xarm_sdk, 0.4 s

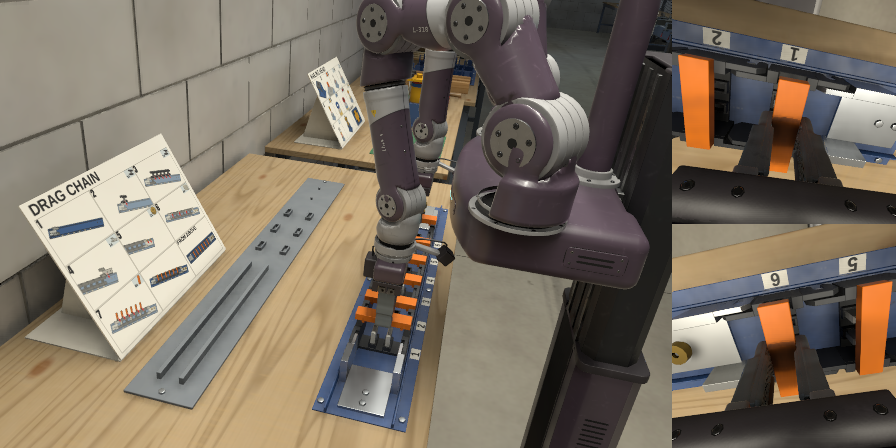R 228 -368 75, 0 0 -100, 0 100 0, 25. L 230 84 75, 0 0 -100, -1 100 0, 25. Base. Camera 147 923 656, 19 -88 -44, -97 -25 7
right.set_servo_cartesian([228.2, -367.5, 75.1, -180.0, 0.1, -180.0])
right.set_gripper_position(225)
left.set_servo_cartesian([230.0, 83.9, 75.4, 179.9, 0.3, -179.6])
left.set_gripper_position(225)
base.move(0.0, 0.0, 0.0)

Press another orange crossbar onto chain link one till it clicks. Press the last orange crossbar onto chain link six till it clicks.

right.set_servo_cartesian([230.7, -365.8, 68.6, -179.9, 0.1, -180.0])
right.set_gripper_position(0)
left.set_servo_cartesian([230.0, 83.7, 69.1, 179.9, 0.2, -180.1])
left.set_gripper_position(3)
base.move(0.0, -0.1, 0.0)
